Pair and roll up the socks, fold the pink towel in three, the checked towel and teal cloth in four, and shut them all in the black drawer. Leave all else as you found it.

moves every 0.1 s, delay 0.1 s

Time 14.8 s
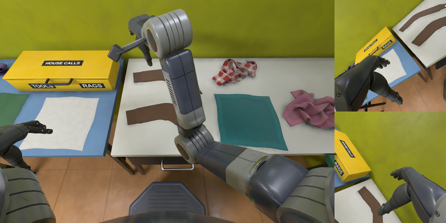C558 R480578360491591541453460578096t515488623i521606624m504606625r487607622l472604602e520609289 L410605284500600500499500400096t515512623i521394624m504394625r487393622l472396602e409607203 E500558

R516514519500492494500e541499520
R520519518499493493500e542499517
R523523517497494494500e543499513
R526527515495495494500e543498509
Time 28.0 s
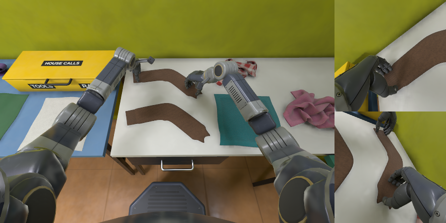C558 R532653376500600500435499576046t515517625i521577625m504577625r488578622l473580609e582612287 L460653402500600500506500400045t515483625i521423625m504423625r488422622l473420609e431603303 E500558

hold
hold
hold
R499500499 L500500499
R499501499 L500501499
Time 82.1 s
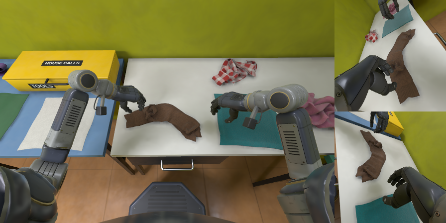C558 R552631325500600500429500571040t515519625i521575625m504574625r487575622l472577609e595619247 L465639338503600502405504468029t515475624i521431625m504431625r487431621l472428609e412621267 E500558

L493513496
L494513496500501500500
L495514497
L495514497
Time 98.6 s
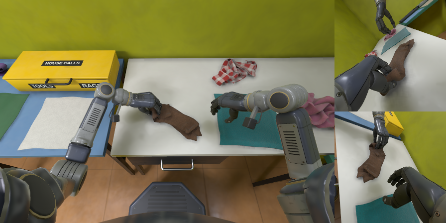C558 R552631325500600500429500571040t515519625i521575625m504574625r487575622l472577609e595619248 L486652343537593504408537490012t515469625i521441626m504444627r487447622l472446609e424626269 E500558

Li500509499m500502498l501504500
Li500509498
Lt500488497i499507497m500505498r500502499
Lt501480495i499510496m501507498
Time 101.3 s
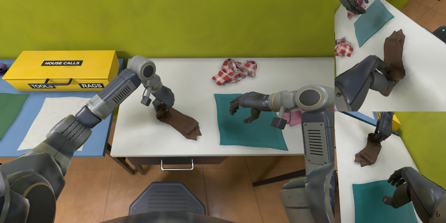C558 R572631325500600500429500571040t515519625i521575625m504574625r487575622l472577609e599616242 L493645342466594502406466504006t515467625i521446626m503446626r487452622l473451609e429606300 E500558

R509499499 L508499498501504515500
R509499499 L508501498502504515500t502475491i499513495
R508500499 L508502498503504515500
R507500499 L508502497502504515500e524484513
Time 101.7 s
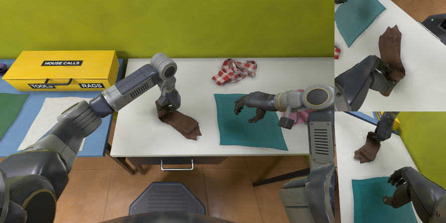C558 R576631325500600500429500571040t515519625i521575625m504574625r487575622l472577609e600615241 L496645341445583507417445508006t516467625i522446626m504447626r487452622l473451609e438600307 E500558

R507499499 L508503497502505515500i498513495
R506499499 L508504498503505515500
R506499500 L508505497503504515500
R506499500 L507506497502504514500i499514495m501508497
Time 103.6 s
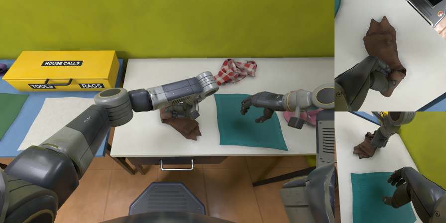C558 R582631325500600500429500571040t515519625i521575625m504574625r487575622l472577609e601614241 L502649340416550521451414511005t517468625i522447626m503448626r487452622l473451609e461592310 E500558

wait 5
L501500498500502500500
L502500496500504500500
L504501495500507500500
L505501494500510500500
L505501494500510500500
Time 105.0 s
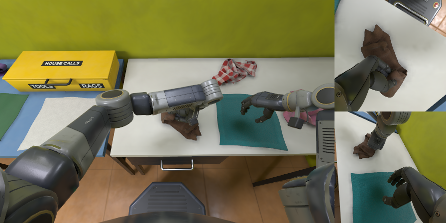C558 R582631325500600500429500571040t515519625i521575625m504574625r487575622l472577609e601614241 L505650338421550537455413521005t517468625i522447626m503448626r487452622l473451609e462593310 E500558

hold
L499499499
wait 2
L500499499t500475491i498511495m501506497r500499500l499499500
L500498498t499486495i498502498m501498498r500492500l498492501
L501498498t498500498i499491499m500489499r500487500l499485501
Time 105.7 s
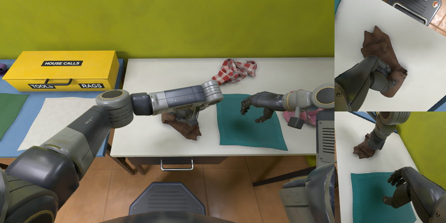C558 R582631325500600500429500571040t515519625i521575625m504574625r487575622l472577609e601614241 L506650338422550538455413521005t517468625i522447626m504448626r487452622l473451609e462593310 E500558

L501498499t498506499i499487499m500487499r500487500l500483500
L501498499t498508500i499488499m500488500r501492499
L500498498t499508501m500491501r501492499l501493499
Lt500503500i500498500m500492501
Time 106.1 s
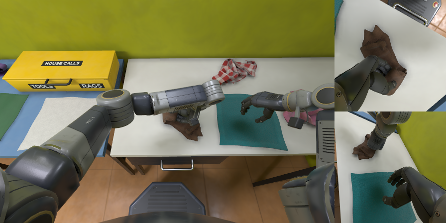C558 R582631325500600500429500571040t515519625i521575625m504574625r487575622l472577609e601614241 L507649338422550538455413521024t515473624i521433625m504435624r487437621l472432610e463593310 E500558

L499500499t500500501m500493501
Lt500499500
Lt500497500i500499501m500496501r500502500l500503500
Lt500493498i500501500m500500501r500504500l500505500
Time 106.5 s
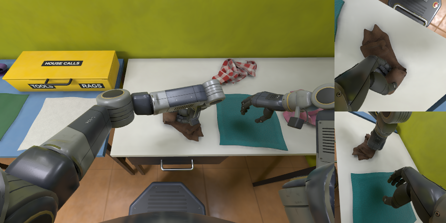C558 R582631325500600500429500571040t515519625i521575625m504574625r487575622l472577609e601614241 L507648338422550538455413521026t515474625i521432625m504433624r488433621l472431609e463593310 E500558

L502500498t501491498i500503499m500501500
L507499495t500494499i500503499r500503500
L511496493t500499500i500501500
L515492491t500502501i500499501m500499501l500501500
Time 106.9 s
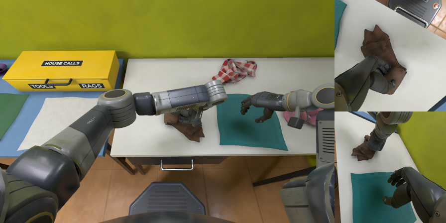C558 R582631325500600500429500571040t515519625i521575625m504574625r487575622l472577609e601614241 L510648336422550538455413522018t515467623i521434625m504435624r488437621l472435609e465592309 E500558

L514488492499500497500
L507484495497500492500r500501500l500501500e494494505
L499480499494500488500i500501500m500501500r500502500l500502500
L495476501493500486500
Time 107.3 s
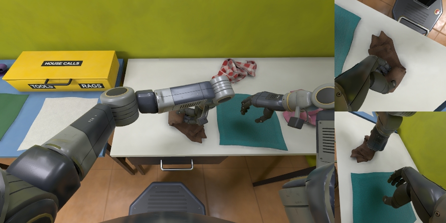C558 R582631325500600500429500571040t515519625i521575625m504574625r487575622l472577609e601614241 L513642334428559535446420526021t515469624i521433625m504434625r488438621l472436609e463590311 E500558

L494477502493500485500
L494482502493500485500
L494488501492500484500
L493494501492500484500
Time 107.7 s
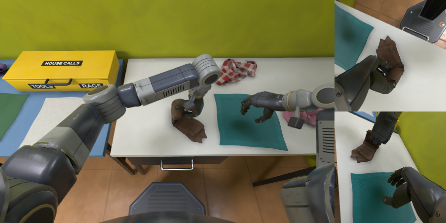C558 R582631325500600500429500571040t515519625i521575625m504574625r487575622l472577609e601614241 L512634335444578527430438534020t515469624i521433625m504435625r488439621l472437609e452592312 E500558

L492497502492500485500
L491497503493500485500
L491498503493500484500
L490498504492500484500
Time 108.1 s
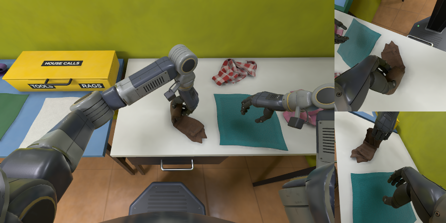C558 R582631325500600500429500571040t515519625i521575625m504574625r487575622l472577609e601614241 L510634336462590519419457539020t515469624i521433625m504435625r488439621l472437609e444596310 E500558

L489498504493500485500e480510491
L488498504493499485500
L488498505492499484500
L487499505492500484500
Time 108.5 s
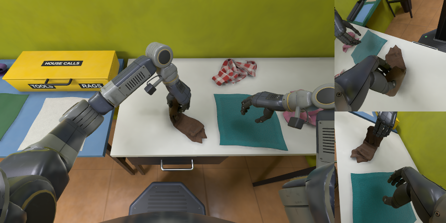C558 R582631325500600500429500571040t515519625i521575625m504574625r487575622l472577609e601614241 L507633337484598508411483542020t515469624i521433625m504435625r488439621l472437609e436602305 E500558

L486500505493500484500
L486500505493500485500
L486500505493500486500
L487500505494501487500
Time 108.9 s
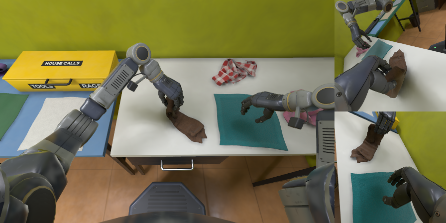C558 R582631325500600500429500571040t515519625i521575625m504574625r487575622l472577609e601614241 L502633340508600496410509543020t515469624i521433625m504435625r488439621l472437609e431607300 E500558

L489500504495500489500
L492500502496500492500
L495500501498500496500
hold
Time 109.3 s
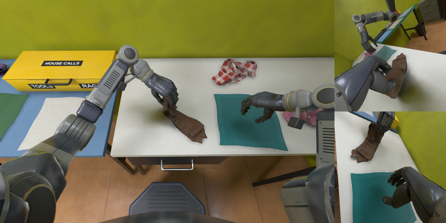C558 R582631325500600500429500571040t515519625i521575625m504574625r487575622l472577609e601614241 L499634342523597489413526542020t515469624i521433625m504435625r488439621l472437609e429609297 E500558

L499499499500500500500
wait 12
Lt500498500i500501500m500501500
Lt500492498i500505499m500503499
Lt501484495i500509498m500505499
Lt502481493i500511497m500506498r500501500l500501500
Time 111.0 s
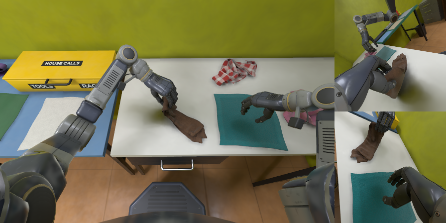C558 R582631325500600500429500571040t515519625i521575625m504574625r487575622l472577609e601614241 L498634342523597489413526542014t515465623i521436625m504436625r488439621l472437609e429609298 E500558

Lr500502500
Lt502487495m500505498l500502500
hold
Lt502487495i499508498r500501500
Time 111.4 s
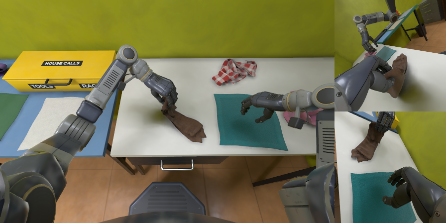C558 R582631325500600500429500571040t515519625i521575625m504574625r487575622l472577609e601614241 L498634342523597489413526542007t515460622i521439625m504438624r488440621l472439609e429609298 E500558

Lt502486495m500505499
Lr500502500
Li500509497m500506499l501501500
Lt502485494r500502500
Ll500502500
Li499510497m501506498r500502500
L500502499501500501500
L500506499502500504500
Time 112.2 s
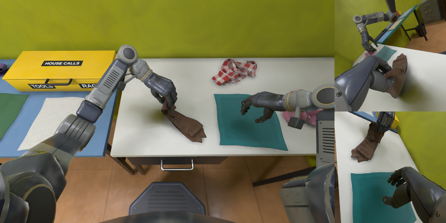C558 R582631325500600500429500571040t515519625i521575625m504574625r487575622l472577609e601614241 L499634342523597490413525542006t515461623i521439625m504439625r488443622l472442609e429609297 E500558

L501510498503500508500t502484494
L501514497505500511500
L502516497507500513500m500506498
L502515497508500514500r500502500l500501500e500496505
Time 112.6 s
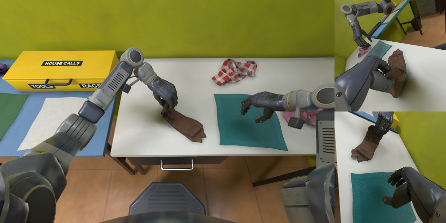C558 R582631325500600500429500571040t515519625i521575625m504574625r487575622l472577609e601614241 L499639341510599495410511543006t515461623i521439625m504439625r488443622l472442609e429609298 E500558

L502511497508500515500
L502507497507500514500i500510497
L504505497507501514500t502483493m500506498
L505503496507501514500
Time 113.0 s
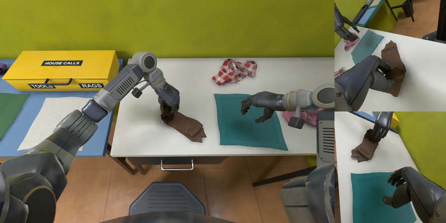C558 R582630325500600500429500571040t515519625i521575625m504574625r487575622l472577609e601614241 L499644341485599508412483544006t515461623i522440625m504440625r488444622l472443609e431606301 E500558

L505502496507501514500t502482493
L506502496507502514500
L507502495507502514500
L508502495508502514500i499510497m500506498
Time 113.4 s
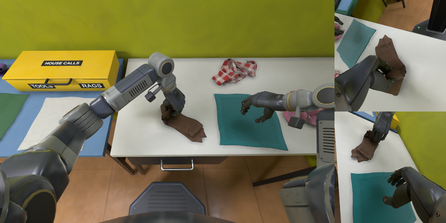C558 R582631325500600500429500571040t515519625i521575625m504574625r487575622l472577609e601614241 L501645340467593517418463543006t516461623i522440625m504441625r488444622l472443609e435603304 E500558

L508502495508502514500l500501500
L508503495507501514500r500501500
L508504495508501514500t502481493
L509505494508502514500r500502500
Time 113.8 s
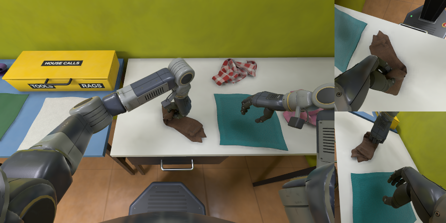C558 R582631325500600500429500571040t515519625i521575625m504574625r487575622l472577609e601614241 L505646338447579530431439538006t516462624i521441625m504441625r488444622l472444609e445599308 E500558

L509505494508502513500
L509506494508502513500t502480492i499510496m501507497l501501500
L509506494507502513500r500501499
L508505494507502511500
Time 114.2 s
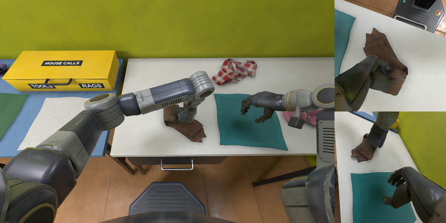C558 R582631325500600500429500571040t515519625i521575625m504574625r487575622l472577609e601614241 L508648337434565539444424533005t516462624i521441625m504441625r488446622l472444609e453597309 E500558

L507504495506502509500i499510497m500506498
L504503496504501506500
L502502497502500503500
hold
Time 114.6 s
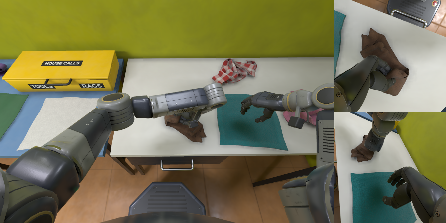C558 R582631325500600500429500571040t515519625i521575625m504574625r487575622l472577609e601614241 L511649335428553545455415527005t516462624i521441625m504442625r487446622l473445609e463595308 E500558

Lr500501500
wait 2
L499498499t501483493i500508497m501504498r500498500l499498501
Lt500500499i500496500m500493500r500490501l499489502
L498497500t499518500i500484500m500482500r500478500l499478501
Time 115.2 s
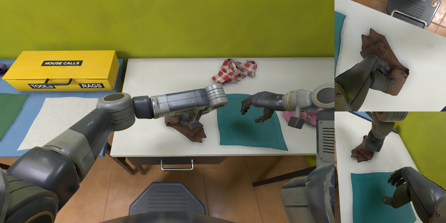C558 R582631325500600500429500571040t515519625i521575625m504574625r487575622l472577609e601614241 L511649335428553545454415528006t516462624i521441625m504441625r487444622l472443610e463595308 E500558

L498497500t499525500i500480500r500482500l500477499
L499497499t500524500i500483500m500481500l500485498
L499498499t500511500i500492500m500482501r500492499l501493499
L499499499i500496500m500482500
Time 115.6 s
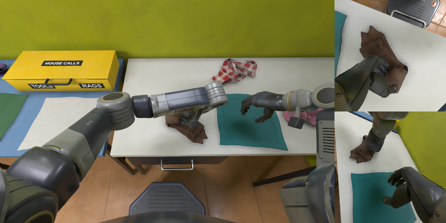C558 R582631325500600500429500571040t515519625i521575625m504574625r487575622l472577609e601614241 L510648336428553545454415527047t515486624i521421625m504428624r487425622l472419609e462595309 E500558

L499500499i500497500m500484500l501499500
L499500499m500485501
L499499498500501501500m500485501
L499499498i501500500m500486501
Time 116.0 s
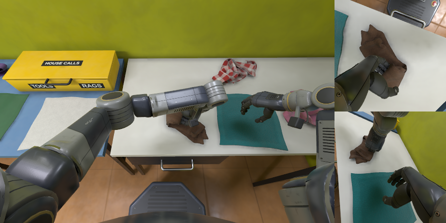C558 R582631325500600500429500571040t515519625i521575625m504574625r487575622l472577609e601614241 L510646336428553545454416527053t515487624i521418625m504421624r487419621l473417609e462594309 E500558

L499500499i500501500m500488501
L499500499
L499499499i500501500m500491501e501496502
Li500501500m500493501
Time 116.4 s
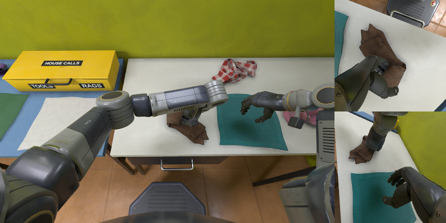C558 R582631325500600500429500571040t515519625i521575625m504574625r487575622l472577609e601614241 L510646336428553545455415528055t515487624i521419625m504416625r487419621l473417609e462593310 E500558

hold
Lm500496501
Lm500497500
Lm500498500
Lm500499500
L500500497m499500500
L503498496m499500500
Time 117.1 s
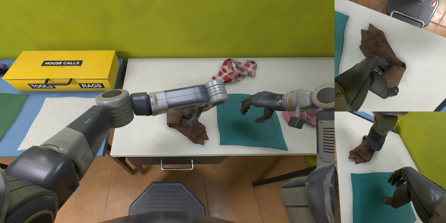C558 R582630325500600500429500571040t515519625i521575625m504574625r487575622l472577609e601614241 L510645336428553545455415528055t515487624i521419625m504415626r487419621l473417609e462593310 E500558

L508496494m500501500
L512494491m500501500
L513494490m500502500
L512495491500500499500m500503499
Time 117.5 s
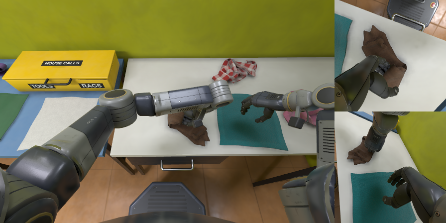C558 R582630325500600500429500571040t515519625i521575625m504574625r487575622l472577609e601614241 L514644333428553545455415528054t515487624i521419625m504417626r487419621l473417609e467592309 E500558

L507493494497500495500
L502490498493501489500
L498488500491501486500
L497487500491501486500
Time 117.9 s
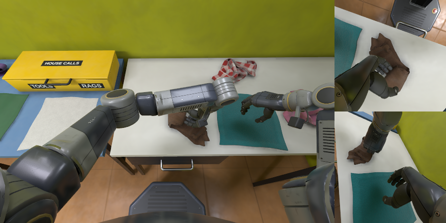C558 R582630325500600500429500571040t515519625i521575625m504574625r487575622l472577609e601614241 L517641331435563542446423534053t515487624i521419625m504419625r487419621l473417609e462593310 E500558

L498488500491502485500
L498490500491502485500
L497494500490501486500
L496497500490501486500
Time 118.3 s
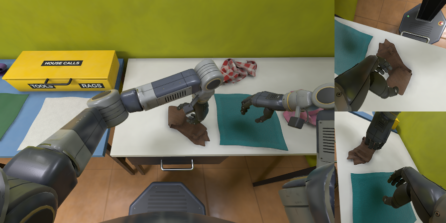C558 R582630325500600500429500571040t515519625i521575625m504574625r487575622l472577609e601614241 L517637331452581533432442545053t515487624i521419625m504419625r487419621l473417609e453596310 E500558

L495498501490501486500
L494498502491500486500
L493499503491500486500e483508495
L493499504490501486500
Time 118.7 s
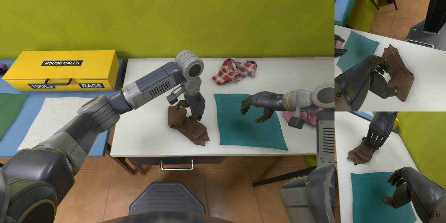C558 R582630325500600500429500571040t515519625i521575625m504574625r487575622l472577609e601614241 L516637332471594520423465553053t515487624i521419625m504419625r487419621l473417609e445600307 E500558

L491499505490501486500
L490500504491500486500
L490500505491500486500
L489500505490501486500
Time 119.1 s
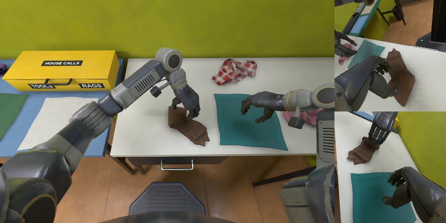C558 R582631325500600500429500571040t515519625i521575625m504574625r487575622l472577609e601614241 L514637333492600506418490557053t515487624i521419625m504420625r487419621l473417609e440605304 E500558

L488501506490501486500
L487501507490500486500
L488501506491500487500
L489502505492501489500
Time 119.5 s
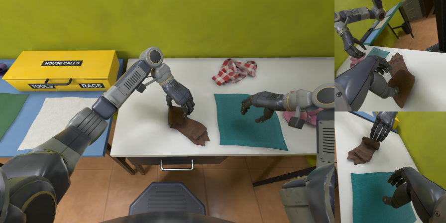C558 R582631325500600500429500571040t515519625i521575625m504574625r487575622l472577609e601614241 L510637336511599492419514557053t515487624i521419625m504420625r487419621l473417609e438607302 E500558

L492501504494501491500
L494500502496500494500
L496500500498500497500
hold
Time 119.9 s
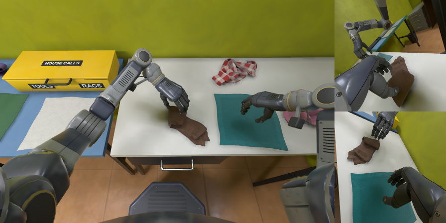C558 R582631325500600500429500571040t515519625i521575625m504574625r487575622l472577609e601614241 L507638337525595482423531555053t515487624i521419625m504420625r487419621l473417609e437608300 E500558

hold
L498500499500497500500t500498500i500502500m500501500r500501500l500501500
L497500499500494500500t500495500i500505500m500504500r500505500l500504500
L495501498500490499500t500495500m500504500
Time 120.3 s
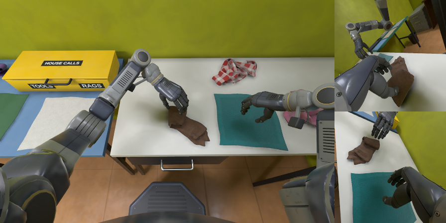C558 R582631325500600500429500571040t515519625i521575625m504574625r487575622l472577609e601614241 L507638337526595483421531553051t515486624i521421625m504420625r487420621l473418609e436609299 E500558

L494502496500487498500t500498500i500501500m500500501l500503500
L495503496499485498500t501491499i500504500m500502500
L495504497499485498500t500497500i500502500m500501500
L496504497500486498500t501490498i500506499m500504499e491514478
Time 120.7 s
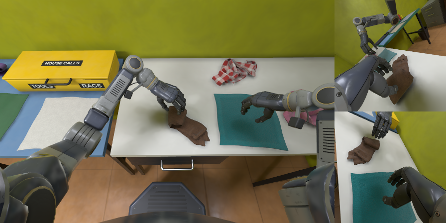C558 R582631325500600500429500571040t515519625i521575625m504574625r487575622l472577609e601614241 L505639337531594487413534536040t515479624i521425625m504423625r487424621l473422609e432617290 E500558

L496505497500486498500t500503500i500499500m500501500
L497506498499485498500
L498507498499486498500
L498508498500489499500
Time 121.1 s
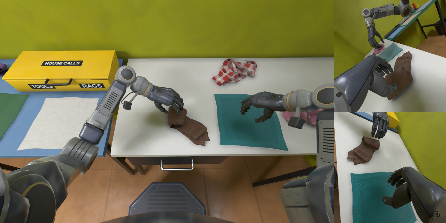C558 R582631325500600500429500571040t515519625i521575625m504574625r487575622l472577609e601614241 L504642336536593494408536516039t515480624i521426625m504425625r487424621l473422609e430623280 E500558

L499510499500493499500
L499513499
L499515499
L499514499
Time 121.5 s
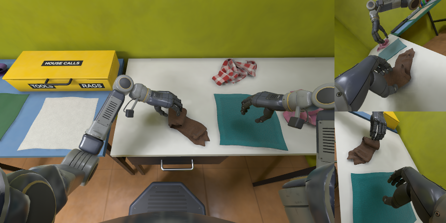C558 R582631325500600500429500571040t515519625i521575625m504574625r487575622l472577609e601614241 L504646336537593497408538508041t515481624i521425625m504425625r487424621l473422609e431625276 E500558

L499511499
L499508499
L500505499
hold
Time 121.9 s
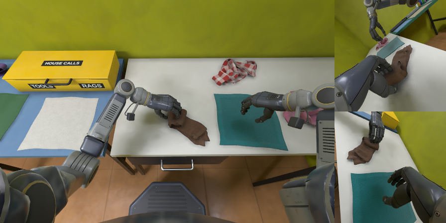C558 R582631325500600500429500571040t515519625i521575625m504574625r487575622l472577609e601614241 L504651336537593497408538508041t515481624i521425625m504425625r487424621l473422609e431626274 E500558

hold
hold
Lt500496500i500504500m500505500r500504500l500504500
L499501499
L500501499i500504500m500505500r500505500l500504500
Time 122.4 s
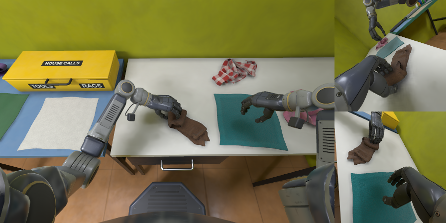C558 R582631325500600500429500571040t515519625i521575625m504574625r487575622l472577609e601614241 L504652336537593497408537508037t515479624i521427625m504427625r487426621l472424609e432626274 E500558

L500501499t500497501i500505500m500505500r500504500l500504500
Lm500505500r500504500l500504500
L500501499t500497500i500505500m500505500r500504500l500504500
L500502499t499495500i500505500m500505500r500504500l500505500
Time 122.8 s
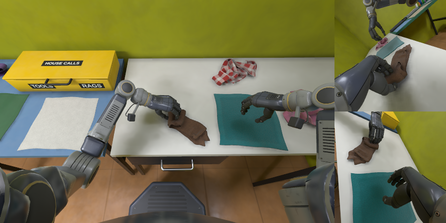C558 R582631325500600500429500571040t515519625i521575625m504574625r487575622l472577609e601614241 L504652336537593497408538508028t516475625i521431625m504433625r487432621l472429609e432626274 E500558

Li500505500m500505500r500504500l500505500
L500502499t500496500i500506500m500506500r500504500l500506500
Lt500495500i500507500m500506500r500504500l500506500
L499503500t500495500i500507499m500507499r500505500l500506500
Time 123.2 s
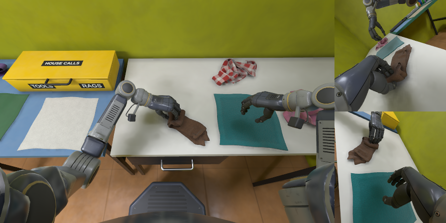C558 R582631325500600500429500571040t515519625i521575625m504574625r487575622l472577609e601614241 L505652336538593497408538508021t515472625i521435626m504436626r487436621l472436610e432626274 E500558

L499503500t500495500i500508499m500507499r500505500l500506500
Lt500494500i500509499m500503499r500505500l500506500
L499504499t500494499r500505500l500506500
Lt500493499i500502499r500505500l501506500
